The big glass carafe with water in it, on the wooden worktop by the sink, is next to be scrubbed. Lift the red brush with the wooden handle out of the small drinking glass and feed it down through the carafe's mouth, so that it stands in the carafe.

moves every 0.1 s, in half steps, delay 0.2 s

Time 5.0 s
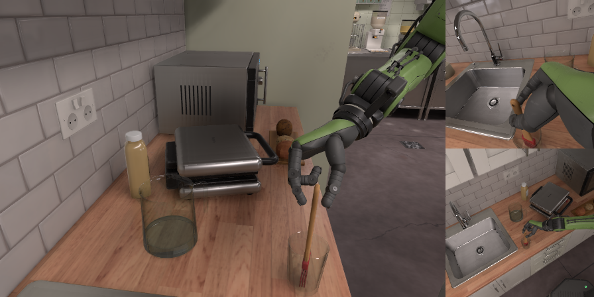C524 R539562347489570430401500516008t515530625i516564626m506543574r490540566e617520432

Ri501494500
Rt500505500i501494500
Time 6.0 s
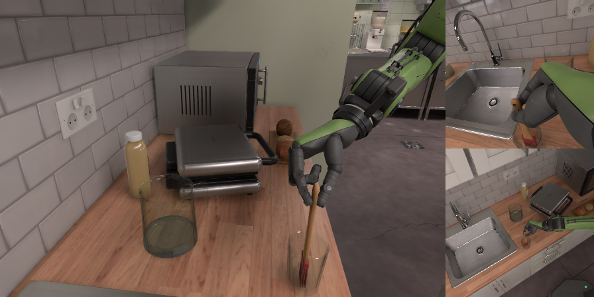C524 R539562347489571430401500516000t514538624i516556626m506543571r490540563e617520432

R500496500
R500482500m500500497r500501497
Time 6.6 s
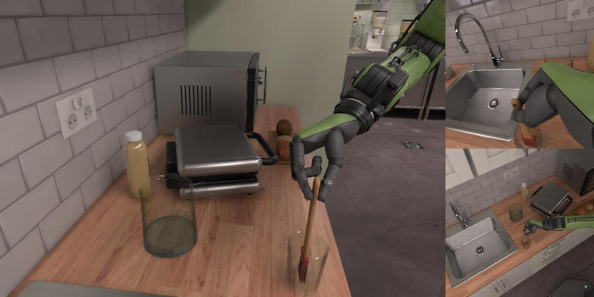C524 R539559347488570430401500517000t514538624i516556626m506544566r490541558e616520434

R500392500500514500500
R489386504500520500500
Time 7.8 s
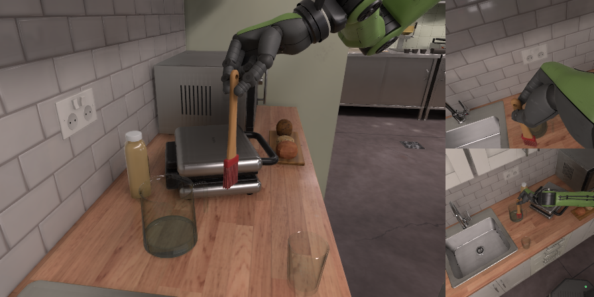C524 R506524362456571445422500562000t514538624i516556626m506545563r490542556e587507432

R415502541500518500500
R435500532500512500500
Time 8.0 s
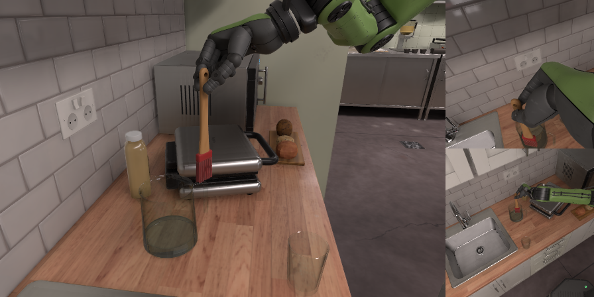C524 R494524366451571449428500569000t514538624i516556626m506545563r490542556e583505429

R453498523501508502500
R476496514
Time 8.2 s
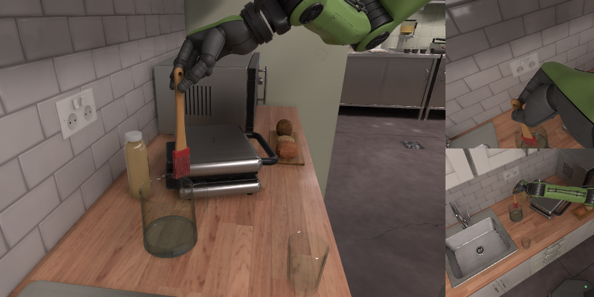C524 R487524370449571451431500573000t515538624i516556626m506545563r490543556e580504426

R492498507
hold
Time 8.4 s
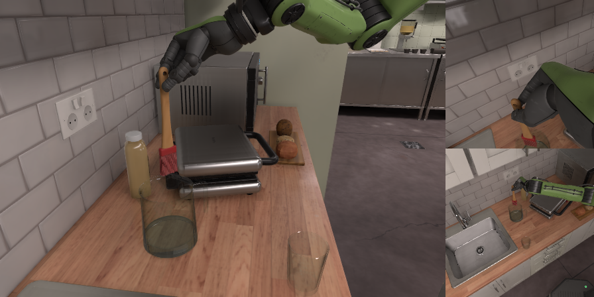C524 R480525373447571453435500576000t515538624i516556626m506545563r490543556e578503424

hold
R500514500500498500500
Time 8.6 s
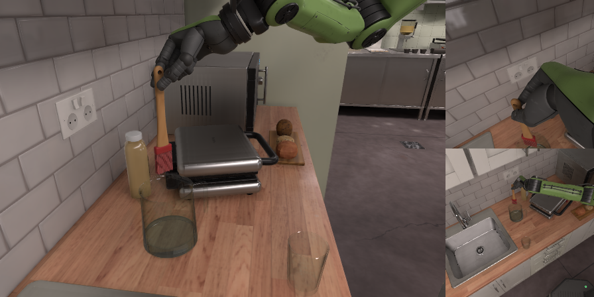C524 R478524374446570454435500576000t515538624i516556626m506545563r490543556e577503424

R499532498502494499500
R500552500502488499500
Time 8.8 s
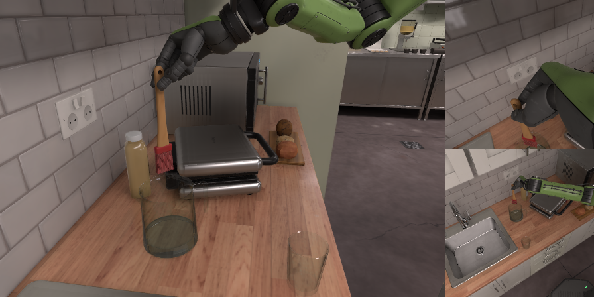C524 R479524374446570454435500576000t515538624i516556626m506545563r490543556e577503424

R498562501500486500500
R499572503500484500500
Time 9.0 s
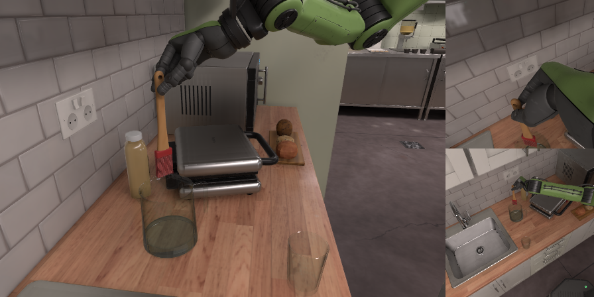C524 R478528374447571453434500575000t515538624i516556626m506545563r490543556e578503424

R500574500500484500500
R500576500500484500500
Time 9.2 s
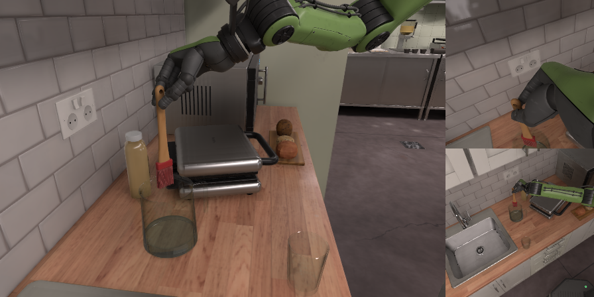C524 R478534374450571451430500571000t515538624i516556626m506545563r490543556e580505424

R500574500500486500500
R501570502500488500500
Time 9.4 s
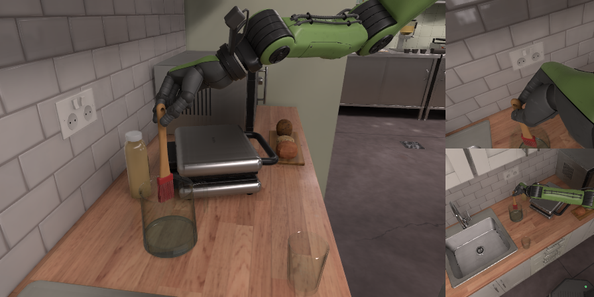C524 R478540374452571449427500568000t515538624i516556626m506545563r490543556e581507424

R501564502500490500500
R498552501500492500500
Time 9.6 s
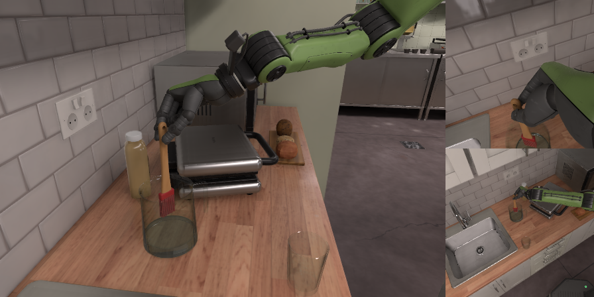C524 R478550374455571445422500563000t515538624i516556626m506545563r490543556e583508422

R500540500500494500500
R500526500
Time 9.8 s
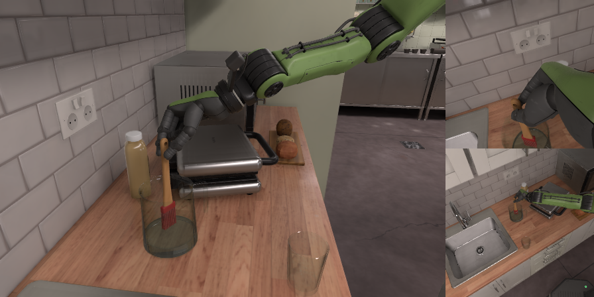C524 R478557374457571444420500560000t515538624i516556626m506545563r490543556e583510420

R500516500500498500500
R500506500
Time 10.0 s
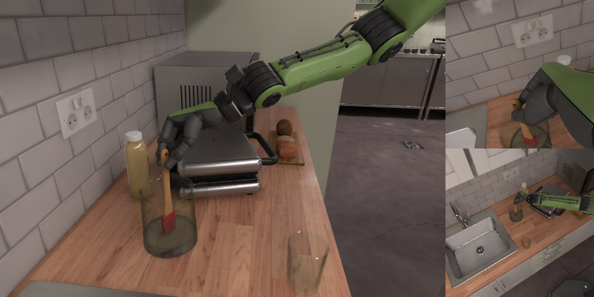C524 R478561374458571443419500558000t515538624i516556626m506545563r490543556e583510418

hold
hold
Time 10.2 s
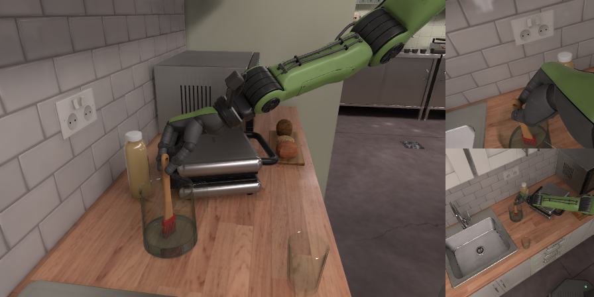C524 R478563374459571442418500557000t515538624i516556626m506545563r490543556e583511417

hold
Rt502508497i501492497
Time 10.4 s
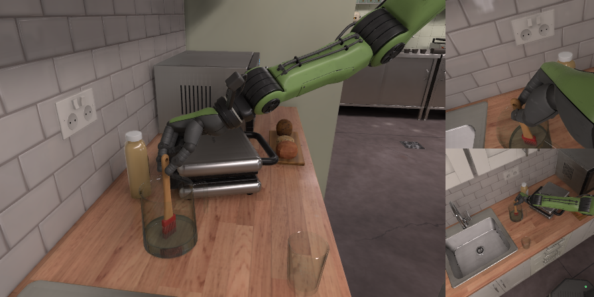C524 R478563374459571442418499557000t515538624i516556626m506545563r490543556e583511417

Rt501503499i500497499
Rt500499500i500501500
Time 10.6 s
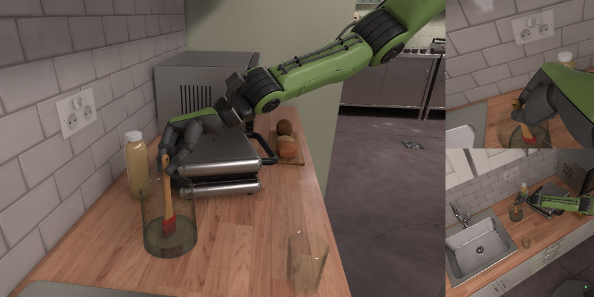C524 R478563374459571442418499557000t515538624i516556626m506545563r490543556e583511417

Rt500498500i500502500
Rt500497500i500503500
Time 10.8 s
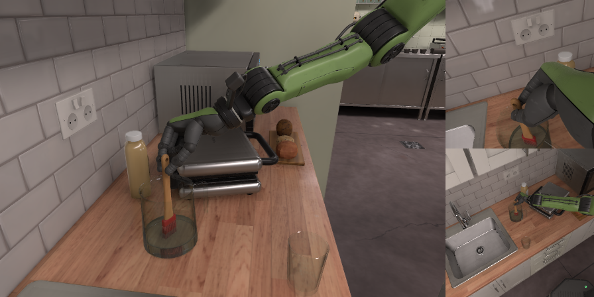C524 R478564374459571442418500557000t515538624i516556626m506545563r490543556e583511417

Rt500496500i500504500
Rt500493500i499507500m500499505r500498504
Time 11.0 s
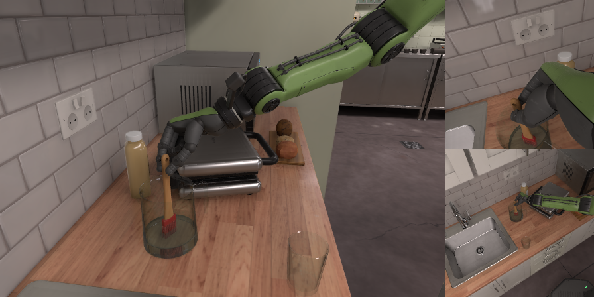C524 R478564374459571442418500557000t515537624i516557626m506545563r490543556e583511417

Rm500499504r500497506
Rm500499508r500498507
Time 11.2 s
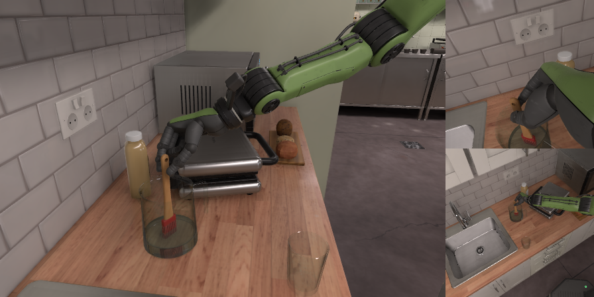C524 R478564374459571442418500557003t515534624i516559626m506545563r490543556e583511417

Rt500499500r500499506
R501496502t500497500i500503500m500501504r500500504
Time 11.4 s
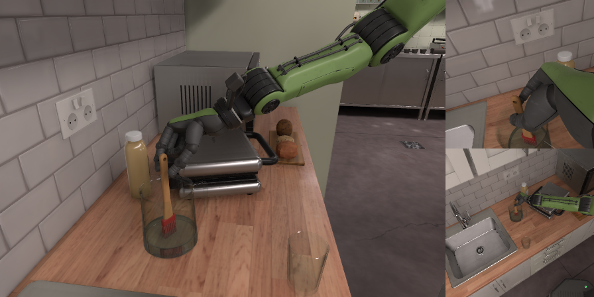C524 R478564374459571442418500557009t515530624i516564626m506544566r490541559e583511417

R506486510500502500500t500489500i500511500m500500502
R516472524500504500500t500486500i500513500m500500502r500500501
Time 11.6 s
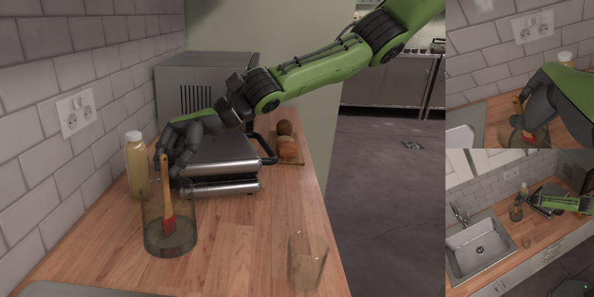C524 R478564374459571442418500557010t515529624i515565626m506543569r490540562e583511417

R527456535500508500500m500500502
R536446542500510500500m500500502
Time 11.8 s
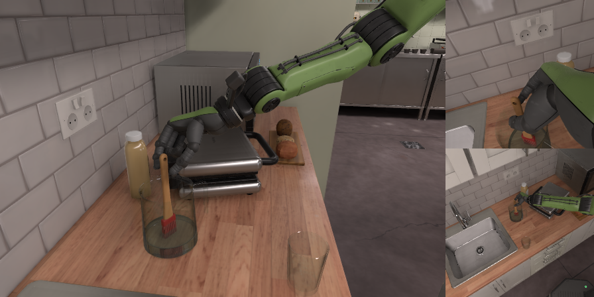C524 R479563375459571443418500558016t515525624i516569626m506544572r490540565e584510418

R549442536500508500500
R561444527
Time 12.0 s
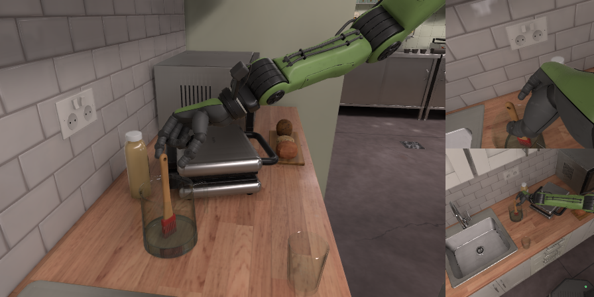C524 R481558378457571444420500560029t515516624i515578626m506543573r490540566e585509425

R568450514500498500500
R571458500500490500500
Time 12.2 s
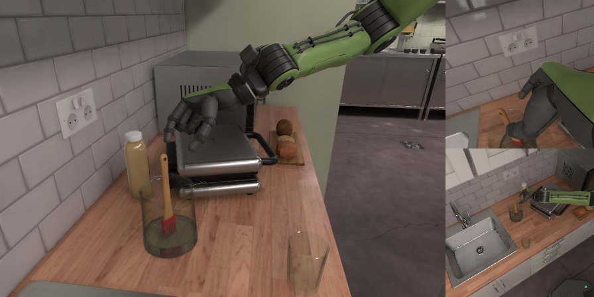C524 R486552383456571445422500563031t515515624i515579626m506543574r490540566e587506434

R564470494500486500500
R551478493500486500500
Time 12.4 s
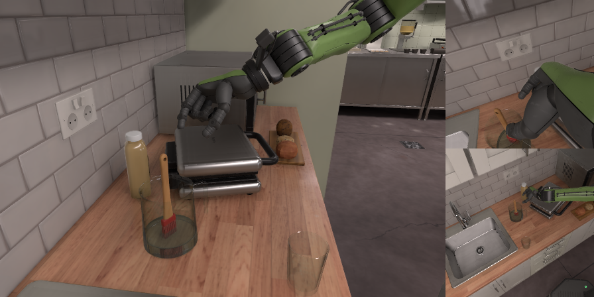C524 R493547385455571445422499563031t515515624i515579626m506543574r490540566e589500443

R528490495500490500500
R510498498
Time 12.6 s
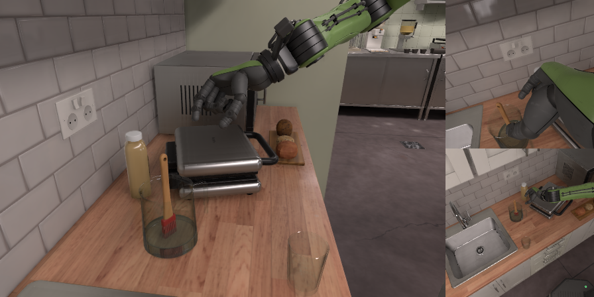C524 R498544384457571444420499560031t515515624i515579626m506543574r490540566e589495449

hold
hold
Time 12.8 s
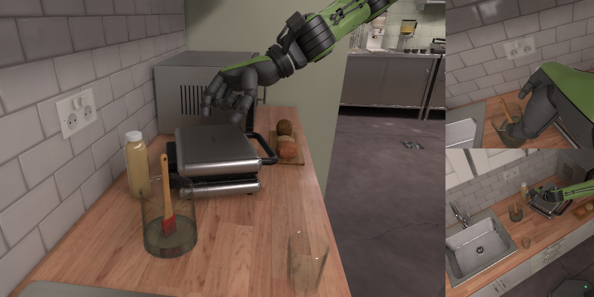C524 R503541383460571442417499556031t515515624i515579626m506543574r490540566e589491452

R502500499
hold
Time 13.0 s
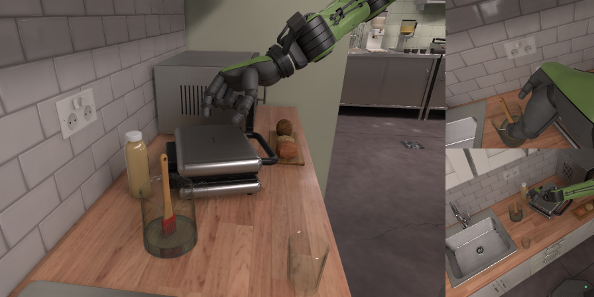C524 R503542383461571442417499555031t515515624i515579626m506543574r490540566e589491453

hold
hold
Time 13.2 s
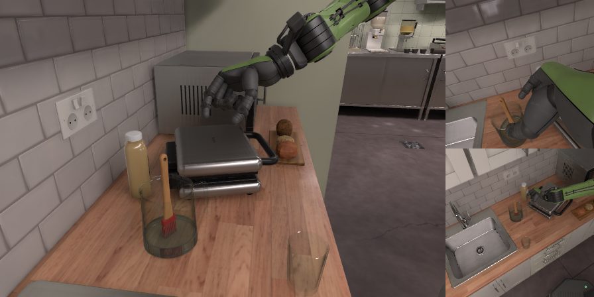C524 R503542383461571442417499555031t515515624i515579626m506543574r490540566e589491453

hold
hold
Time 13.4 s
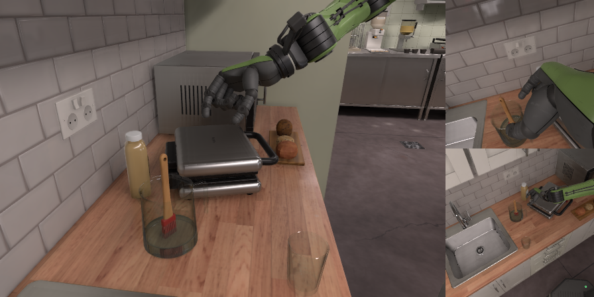C524 R503542383461571442417499555031t515515624i515579626m506543574r490540566e589491453

hold
hold
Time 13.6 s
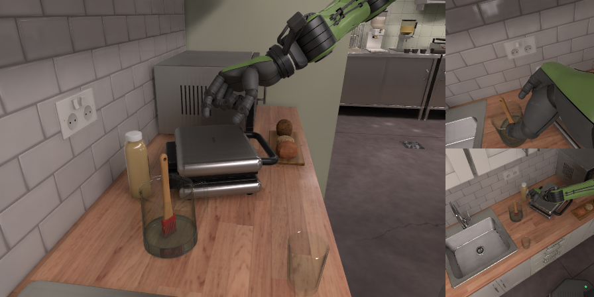C524 R503542383461571442417499555031t515515624i515579626m506543574r490540566e589491453

done
